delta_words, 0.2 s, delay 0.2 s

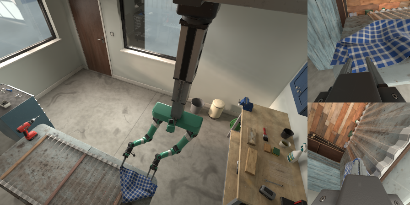R -294 1708 733, -38 36 -85, -25 84 47, 3. L 12 1792 638, -39 51 -77, -89 0 45, 44. Base. Camera 2569, 2 70 71, 100 -3 0

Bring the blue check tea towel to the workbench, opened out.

R right 9 down 1 tipaway 0 open 3 L right 1 down 16 away 4 tipaway 2 tipright 1 B500500500
